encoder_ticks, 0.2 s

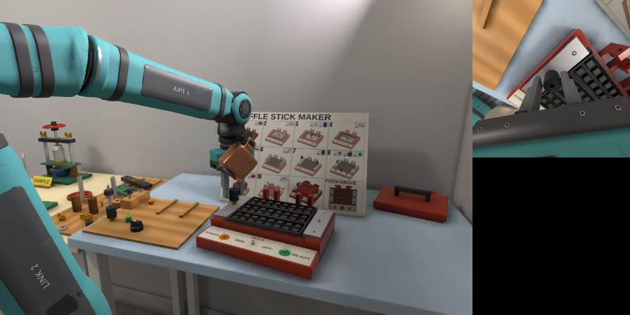R joints 30 -20 125 0 76 111, 388 -189 89, 0 1 -100, 62 -79 0, 32. Camera -349 -310 368, 96 14 -24, 14 -99 -2
2393,1815,3469,2053,2908,3315,32

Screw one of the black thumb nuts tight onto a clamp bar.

2392,1813,3470,2052,2906,2889,32
